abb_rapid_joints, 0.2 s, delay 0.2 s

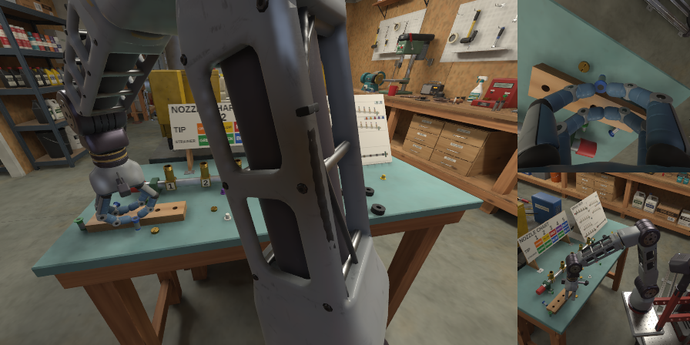R joints -7 11 110 -1 55 -78, 798 55 48, 8 0 -100, 9 100 0, 13, tips 18 -18 132, 18 11 131, -18 6 129, -18 -7 129. Torso joints 225. Base. Head -47 27. Camera 312 123 366, 61 -65 -46, -73 -68 0
MoveAbsJ [-7.0,10.6,109.8,-0.8,55.1,-77.5], vmax, fine, tool0;
g_MoveTo 12.5;
Set_thumb [18.4,-17.5,131.5];
Set_index [18.4,11.0,131.0];
Set_middle [-18.4,6.4,128.9];
Set_ring [-18.4,-6.6,128.9];
Set_torso [224.6];
Set_base [0.0,0.0,0.0];
Set_head [-46.8,27.5];

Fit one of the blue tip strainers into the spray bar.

MoveAbsJ [2.8,8.0,103.6,0.2,64.8,-87.9], vmax, fine, tool0;
g_MoveTo 0.0;
Set_thumb [18.4,-15.1,130.0];
Set_index [18.4,7.4,129.4];
Set_middle [-18.4,7.8,129.3];
Set_ring [-18.4,-7.6,128.8];
Set_base [-0.1,-0.1,0.0];
